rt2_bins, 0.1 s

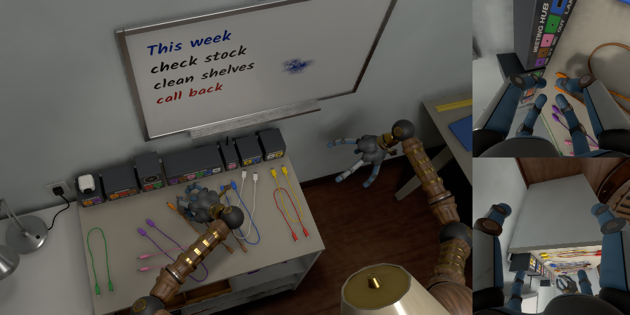R 744 -404 94, 9 49 -87, -59 73 35, 195, tips 0 -110 179, 109 0 179, 0 109 179, -109 0 179. L 782 266 81, 65 43 -62, 3 -83 -55, 34, tips 0 27 178, 27 0 178, 0 -27 178, -26 0 178. Base. Camera 67 357 1755, 44 -17 -88, -29 -96 4

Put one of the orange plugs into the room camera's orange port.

0 128 128 128 128 128 128 0 128 128 128 128 128 128 128 128 128 128 128 128 131 129 123 128 128 129 210 128 128 128 128 128 128 128 128 128 128 128 128 128 128 128
